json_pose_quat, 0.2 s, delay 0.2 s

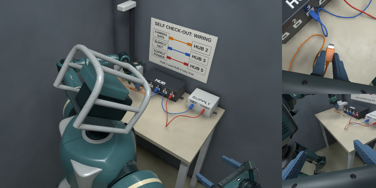R 338 -226 1126, -3 92 -38, 100 6 5, 110. L 429 454 968, 34 -21 -92, -54 -84 -1, 17. Base. Camera -104 -486 1808, 39 67 -64, 87 -49 3
{"right": {"position": [0.338, -0.226, 1.126], "rotation": [0.391, -0.561, -0.613, -0.396], "gripper": 0.110}, "left": {"position": [0.429, 0.454, 0.968], "rotation": [0.054, 0.938, -0.279, 0.197], "gripper": 0.017}, "base": [0.000, 0.000, 0.000]}

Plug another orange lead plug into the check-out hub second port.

{"left": {"position": [0.447, 0.460, 0.964], "rotation": [0.026, 0.970, -0.136, 0.202], "gripper": 0.000}}
